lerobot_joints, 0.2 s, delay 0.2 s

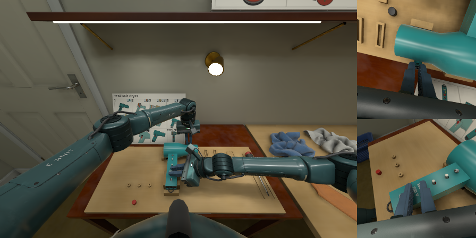R joints 62 43 -97 118 -132 24 13, 372 24 815, 21 79 -57, 97 -26 0, 14. L joints 78 -6 -90 42 -92 81 47, 542 -54 807, -8 -8 -99, 1 100 -8, 8. Torso joints 347. Base. Head 0 38. Camera 116 0 1288, 79 0 -61, 0 -100 0
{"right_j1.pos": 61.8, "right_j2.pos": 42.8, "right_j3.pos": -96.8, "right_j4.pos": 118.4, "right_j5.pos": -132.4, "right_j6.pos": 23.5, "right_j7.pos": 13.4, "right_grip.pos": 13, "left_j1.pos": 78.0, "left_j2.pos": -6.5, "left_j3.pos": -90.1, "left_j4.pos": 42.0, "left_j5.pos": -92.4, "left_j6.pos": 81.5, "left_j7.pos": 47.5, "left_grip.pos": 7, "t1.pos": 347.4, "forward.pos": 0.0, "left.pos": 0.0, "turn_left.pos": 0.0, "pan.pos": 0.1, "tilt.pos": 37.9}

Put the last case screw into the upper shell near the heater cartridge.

{"right_j1.pos": 61.8, "right_j2.pos": 42.8, "right_j3.pos": -96.8, "right_j4.pos": 118.4, "right_j5.pos": -132.4, "right_j6.pos": 23.5, "right_j7.pos": 13.4, "right_grip.pos": 13, "left_j1.pos": 77.6, "left_j2.pos": -6.5, "left_j3.pos": -90.3, "left_j4.pos": 41.7, "left_j5.pos": -92.6, "left_j6.pos": 81.1, "left_j7.pos": 47.2, "left_grip.pos": 0, "t1.pos": 347.4, "forward.pos": 0.0, "left.pos": 0.0, "turn_left.pos": 0.0, "pan.pos": 0.1, "tilt.pos": 37.9}
